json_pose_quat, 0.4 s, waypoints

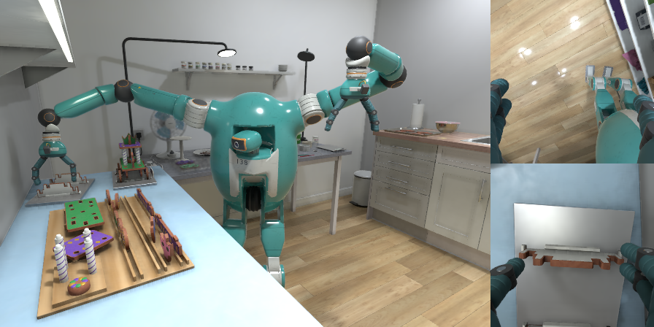R 212 -762 79, 16 5 -99, 42 -91 2, 102, tips 0 -60 146, 12 58 147, -12 59 146. L 316 314 299, 0 0 -100, 0 -100 0, 126, tips 0 75 145, 12 -74 147, -12 -74 147. Base. Camera 1250 3 414, -97 -3 -25, -3 100 0
{"right": {"position": [0.212, -0.762, 0.079], "rotation": [0.008, -0.973, -0.215, -0.083], "gripper": 0.102, "thumb": [0.000, -0.060, 0.146], "index": [0.012, 0.058, 0.147], "middle": [-0.012, 0.059, 0.146]}, "left": {"position": [0.316, 0.314, 0.299], "rotation": [0.001, 1.000, 0.001, 0.001], "gripper": 0.126, "thumb": [0.000, 0.075, 0.145], "index": [0.012, -0.074, 0.147], "middle": [-0.012, -0.074, 0.147]}, "base": [0.000, 0.000, 0.000]}

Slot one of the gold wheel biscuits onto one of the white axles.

{"right": {"position": [0.212, -0.762, 0.083], "rotation": [0.009, -0.973, -0.215, -0.083], "thumb": [0.000, -0.060, 0.145], "index": [0.012, 0.059, 0.147]}, "left": {"position": [0.317, 0.313, 0.299]}}
